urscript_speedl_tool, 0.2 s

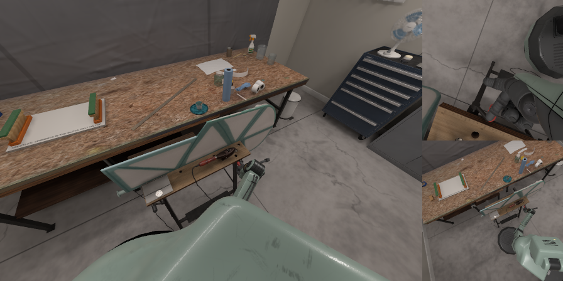R 200 831 497, -21 43 88, 11 90 -41, 0, tips 69 101 108, 22 63 150, 8 52 90, -13 48 80. Base. Head -60 50. Camera 1604, 0 77 64, 100 0 0

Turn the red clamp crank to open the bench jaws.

speedl(in_tool([-0.061, 0.087, 0.024, 0.00, 0.00, 0.00]), a=5)
rq_move(255)
set_thumb([0.000, 0.000, 0.000])
set_index([0.000, -0.006, -0.005])
set_middle([0.000, 0.000, 0.000])
set_ring([0.000, 0.000, 0.000])
set_base([0.000, 0.000, 0.00])
set_head([0.00, 0.00])
